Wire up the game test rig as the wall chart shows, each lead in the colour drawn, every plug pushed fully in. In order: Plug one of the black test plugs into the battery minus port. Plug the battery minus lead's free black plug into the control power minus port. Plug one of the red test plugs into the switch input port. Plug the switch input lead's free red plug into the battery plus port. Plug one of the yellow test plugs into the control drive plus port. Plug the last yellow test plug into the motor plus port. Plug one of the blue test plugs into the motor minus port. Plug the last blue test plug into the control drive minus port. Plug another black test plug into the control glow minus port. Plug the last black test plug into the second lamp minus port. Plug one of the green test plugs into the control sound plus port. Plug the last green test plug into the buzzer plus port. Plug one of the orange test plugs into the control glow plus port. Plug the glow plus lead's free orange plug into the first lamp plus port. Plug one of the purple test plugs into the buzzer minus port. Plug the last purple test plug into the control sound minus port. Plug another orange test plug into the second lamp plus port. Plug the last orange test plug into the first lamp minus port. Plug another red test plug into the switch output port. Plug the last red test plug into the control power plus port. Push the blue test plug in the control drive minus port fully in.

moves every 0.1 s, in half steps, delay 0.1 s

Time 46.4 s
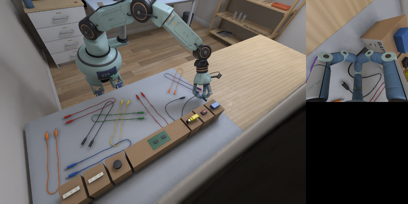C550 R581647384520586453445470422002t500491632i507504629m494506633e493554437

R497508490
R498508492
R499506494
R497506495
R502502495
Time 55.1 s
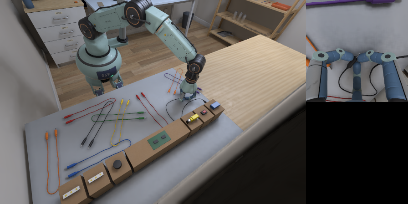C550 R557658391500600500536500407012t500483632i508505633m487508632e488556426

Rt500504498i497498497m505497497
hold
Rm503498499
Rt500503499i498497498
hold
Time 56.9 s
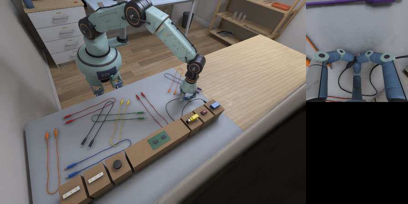C550 R557658391500600500536500407008t500485632i507504632m490506632e488555426

R520486507
R529490511
R533496514
R533502514
R532506512
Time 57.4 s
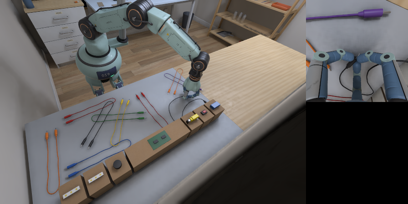C550 R563655393500600500536500407008t500485632i507504632m489506632e490559427

R524510510
R512510505
R503506501
hold
hold
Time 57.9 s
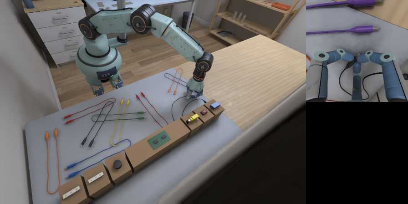C550 R568657395500600500536500407008t500485632i507504632m489506632e493564428

hold
Rt500502499i500498499m500499500
Rt500501500i499500500m501500500
Rt500498500i502501500m498501500
Rt500496500i504502500m496502500
Rt500490500i514507500m490505500
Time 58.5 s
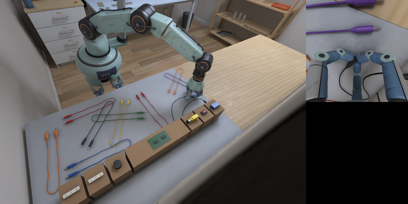C550 R568657395500600500536500407009t500484633i507505633m489507632e493564428

Rt500492500
Rt500497500i509505500
hold
Rm499501501
hold
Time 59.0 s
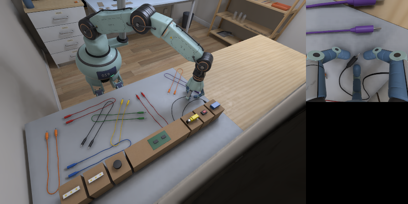C550 R568657395500600500536500407032t500476633i520512632m479512633e493564428

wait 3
R500496500
R500490500
R500482500
R495478498502492495500
R484478495504478482500
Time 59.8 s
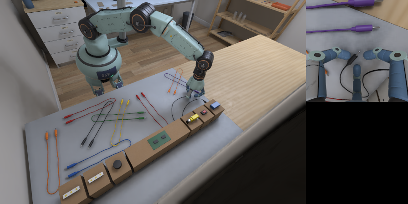C550 R568655395501600500537500407032t500476633i520512632m479512633e493563428

R474480494503470473500
R470480492503468469500
R470480492504466470500
R472480491502466471500
R473482492504466470500
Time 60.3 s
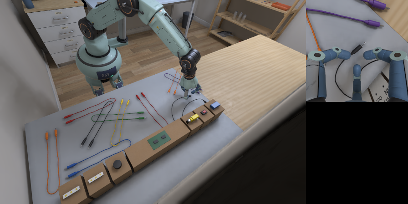C550 R561649393525597507561490421032t500476633i520512632m479512633e481545426

R473482492504464470500
R478486494503472477500
R489494497502486487500
R499500498
hold
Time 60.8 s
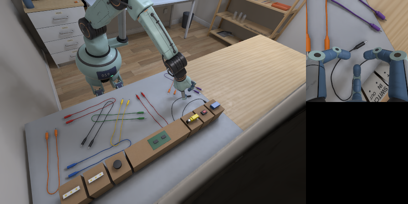C550 R557646392541590516573478436032t500476633i520512632m479512633e473538422

R500500500
R502512503500508500500t500502499i498498499m503498499
R510532510500520500500t500507497i491495495m509495495
R516542512500522500500t500502499i497498499m503498498
R517540509t500507497i491495495m509495495
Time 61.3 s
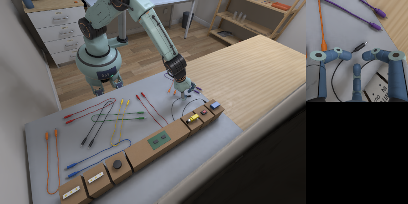C550 R559651393542590512566478428020t500481631i515509630m485509630e475540423

R514528504t500500501i500500501m501500501
R510520501t500504498i494496497m506496497
R505514502t500497503i505503504m495503504
R504506503t500497502
R503502501
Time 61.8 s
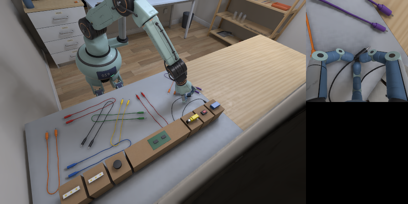C550 R561656394543590511565478427019t500481632i515509631m485509631e478544422

hold
R500502500
Rt500499501
hold
R500504500t500505501i496497500m504497500
hold
R500506500i496497500
Rt500504500i496498500m504498500
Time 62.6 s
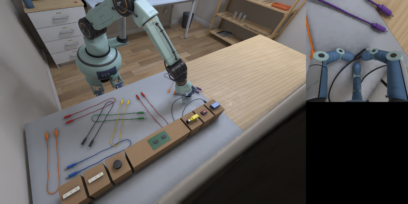C550 R561656394543590511565478427017t500484632i515508633m486508632e478544422

Rt500504500i496498500m504498500
Rt500504500i496498500m504498500
Rt500502500m504498500
Rt500499500i496498501m504498500
Rm500499500
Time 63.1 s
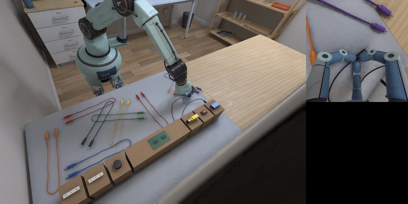C550 R561656394543590511565478427007t500489633i512507632m492505633e478544422

Rt500502499i499500500m501499498
Rt500505498i497499498m504498496
Rm505497496
hold
Rt500503498i498498500
hold
Ri500499501
R500502500
R500500500
R500492500
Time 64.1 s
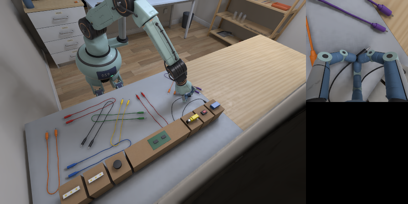C550 R561656394543590511565478427005t500489633i509505630m492506633e478544422

R500484500i501501502m503496497
R500474500
R502468499t500502498
R500464500
R500464500
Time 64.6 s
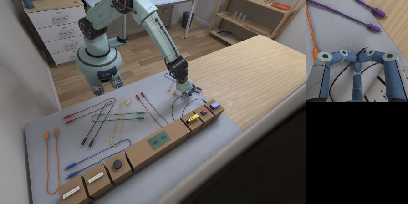C550 R561651394543590511565478427005t500490632i510506631m492505633e476541423

R500472500
R500488500
hold
hold
R490474508499504498500t500504498i498499499m505495496
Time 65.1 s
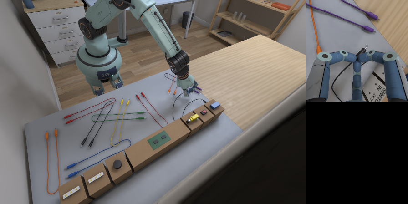C550 R561646394543590511565478427005t500489632i510506631m492505633e475539424

R478448514500508496500t500505497i497499498m506495495
R458428512501520490500
R440422499502532487500i498499499
R428428481502540487500m506494494
R419444465501546490500
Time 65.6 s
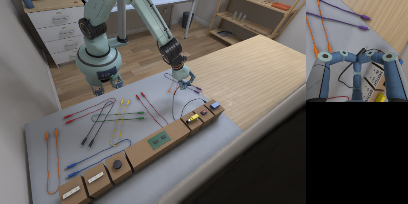C550 R553632395550587504552474419004t500490632i508506630m492505633e463525430

R416466448501552490500t500506496i496497497m508495494
R418482436501556490500i495496497m509494493
R425500427501556493500t500507496
R431514422500556496500
R441530419498554497500i496498498m509493493
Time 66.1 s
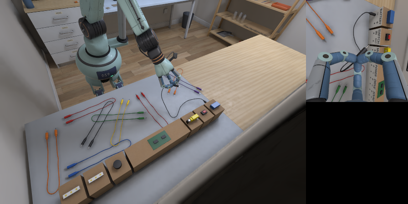C550 R532623380554581479505472404002t500491632i507504629m493506632e448514435

R451544413498554497500
R467556416499548498500
R481564417499544498500
R499566428497536499500
R509562442497528499500
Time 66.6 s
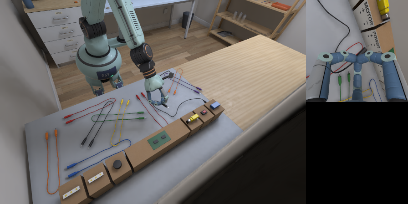C550 R519636355540580455457473414001t500491632i507504629m493506633e455523424

R516548459497518499500
R517534472498510501500
R511516487
R504506495t500505497i498499499m507494495
hold
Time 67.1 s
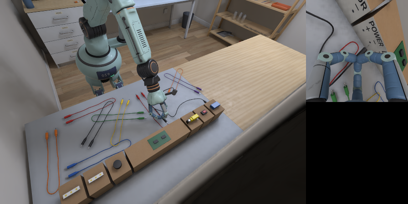C550 R521646347534580450447472420001t500491632i507504629m493506633e460530419

hold
R506498494497504504500
R510500494500508509500
R511502496504510511500
R512502498506508510500
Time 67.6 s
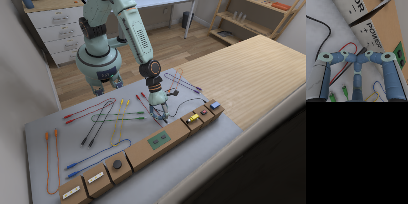C550 R522646346530580448446470422001t500491633i507504630m493506633e462531419

R508504498504506507500
R500508496
R496508493
R496506493
R498506492
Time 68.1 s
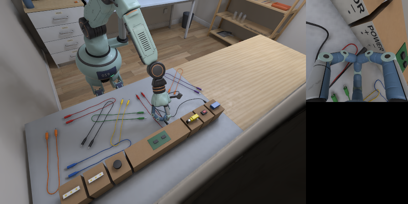C550 R523647344523583449444469423001t500491633i507504630m493506633e464534418

R498506492
R501504493
R504500495
R508496493t500506496i497499498m508494493
R510496492t500507496i496498498m509493493
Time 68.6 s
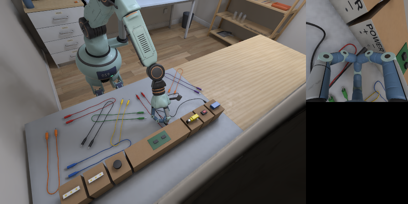C550 R523649343523583449444469423001t500491633i507503629m493506633e464535417

Rt500508495i495498497m510493492
hold
R503500496
hold
Rt500509494i494497496m511492490
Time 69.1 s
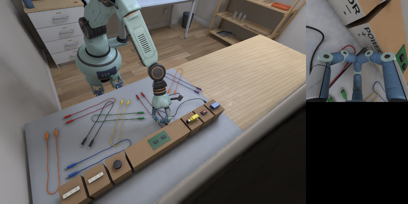C550 R524648342523583449444469423001t500491633i506503630m493506633e465535417

R501500493494500497500t500513490i488493490m517488484
R504500491489500492500t500517486i484491485m522486477
R504502491486500492500i484491485
R506502490486500492500
R507502487485500490500
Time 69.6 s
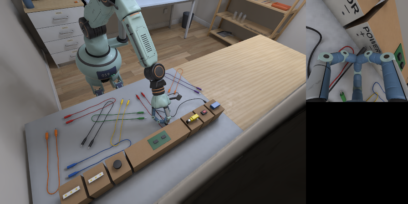C550 R524648342527578443443465426000t500491632i506503629m493506633e465535417

R508502486485500490500
R509502488491500491500
R509498488t500517487
R508498489
R503500494
